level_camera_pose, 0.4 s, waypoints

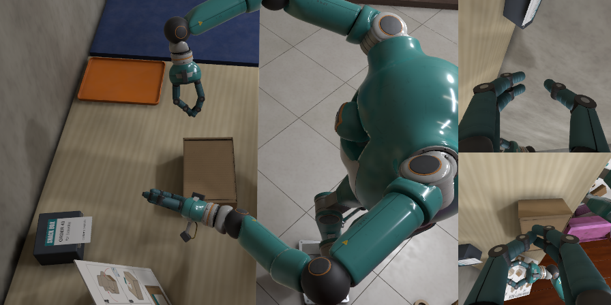R -67 1000 871, 17 88 -45, 98 -12 14, 0, tips 0 -5 145, 12 4 146, -12 4 146. L -155 1006 583, -94 2 33, -18 -87 -46, 30, tips 0 24 145, 12 -23 146, -12 -23 146. Base. Camera 1171, 3 81 59, 100 -4 0
R483750468517588455598488514000t500500500i500500500m500500500 L461751396406502533482413454030t500500500i500500500m500500500 B500500500

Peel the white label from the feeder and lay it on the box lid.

R483751468516588455598489514000t500503499i500498499m500498499 L444761386402519497481402493030t500500501i500501500
